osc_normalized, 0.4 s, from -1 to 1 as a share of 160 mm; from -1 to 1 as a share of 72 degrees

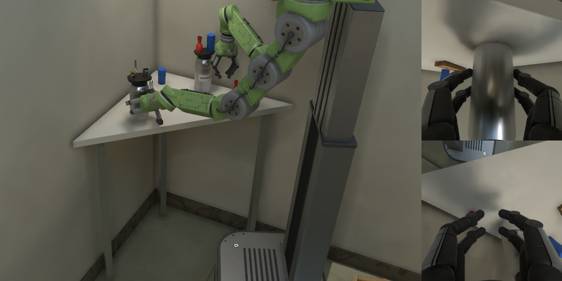R 244 -440 941, 3 0 -100, 98 19 3, 24, tips 18 -20 147, 18 20 147, -18 20 147, -18 -20 147. L 572 -248 885, 49 -69 -54, 82 58 0, 67, tips 19 43 146, 18 -40 147, -18 -39 147, -18 43 147. Base. Camera 359 1517 1942, -3 -82 -57, -100 0 6

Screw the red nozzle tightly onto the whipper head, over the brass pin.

[-0.340, -0.232, -0.157, -0.049, 0.016, -0.374, 0.62, 0.000, 0.000, 0.000, 0.000, 0.000, 0.000, 0.000, 0.000, 0.000, 0.000, 0.000, 0.000, 0.000, 0.000, 0.000, 0.000, 0.000, 0.000, 0.18, 0.000, 0.000, 0.000, 0.000, 0.000, 0.000, 0.000, 0.000, 0.000, 0.000, 0.000, 0.000, 0.000, 0.000, 0.000]
